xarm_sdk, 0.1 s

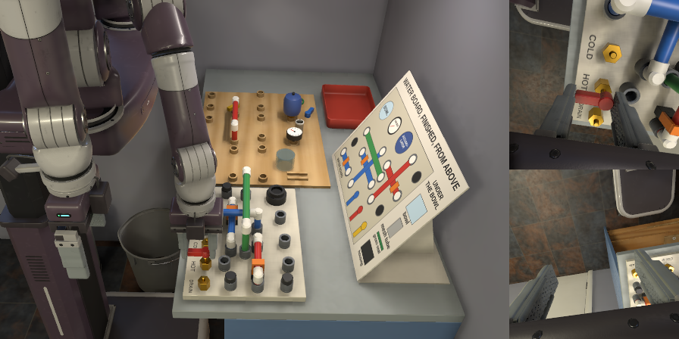R 93 -381 247, 0 0 -100, 0 100 0, 94. L 245 -231 70, 0 1 -100, 100 0 0, 44. Base. Camera 322 -905 828, 3 77 -63, 100 -1 4
right.set_servo_cartesian([93.4, -381.5, 246.8, 179.9, -0.1, -180.0])
right.set_gripper_position(850)
left.set_servo_cartesian([244.8, -230.8, 69.6, 180.0, -0.6, 90.1])
left.set_gripper_position(397)
base.move(0.0, 0.0, 0.0)

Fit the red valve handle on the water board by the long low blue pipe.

right.set_servo_cartesian([93.5, -381.4, 246.8, 179.9, -0.1, -180.0])
left.set_servo_cartesian([245.1, -230.9, 67.8, 179.9, -0.6, 90.2])
left.set_gripper_position(306)
